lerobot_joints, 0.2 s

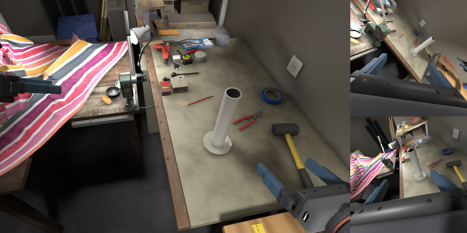R joints 71 68 -66 143 51 -41 -130, 613 -129 382, 63 68 -37, 69 -72 -13, 110. L joints -10 47 49 144 -95 81 29, 486 462 391, 78 -40 -47, -20 -88 42, 110. Torso joints 673. Camera 318 -35 761, 55 34 -76, 55 -83 3
{"right_j1.pos": 70.6, "right_j2.pos": 67.8, "right_j3.pos": -65.6, "right_j4.pos": 142.5, "right_j5.pos": 51.2, "right_j6.pos": -40.7, "right_j7.pos": -129.7, "right_grip.pos": 100, "left_j1.pos": -10.0, "left_j2.pos": 46.9, "left_j3.pos": 49.4, "left_j4.pos": 144.0, "left_j5.pos": -95.5, "left_j6.pos": 81.1, "left_j7.pos": 29.4, "left_grip.pos": 100, "t1.pos": 673.3}

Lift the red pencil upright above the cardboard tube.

{"right_j1.pos": 70.3, "right_j2.pos": 67.8, "right_j3.pos": -66.0, "right_j4.pos": 142.6, "right_j5.pos": 50.3, "right_j6.pos": -40.4, "right_j7.pos": -129.4, "right_grip.pos": 100, "left_j1.pos": -10.2, "left_j2.pos": 46.5, "left_j3.pos": 49.2, "left_j4.pos": 144.1, "left_j5.pos": -95.8, "left_j6.pos": 81.0, "left_j7.pos": 29.0, "left_grip.pos": 100, "t1.pos": 698.5}
